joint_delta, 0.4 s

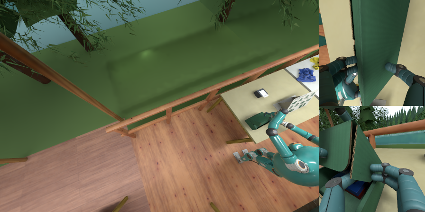R joints 25 40 -25 118 -165 20 -61, 539 -104 108, 81 58 -10, 57 -82 -8, 2, tips 0 -13 132, 12 4 130, -12 6 130. L joints 106 26 -69 69 -88 96 70, 523 -27 155, -7 -1 -100, 99 9 -7, 57, tips 0 37 134, 12 -37 135, -12 -37 135. Torso joints 447. Base. Camera 570 1366 1616, 38 -6 -92, -31 -95 -7

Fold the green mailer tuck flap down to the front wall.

R499499505501522500482507t500496499i500504500m500504500 L499499498497498498497484t500498501i500504500m500503500 B500500500
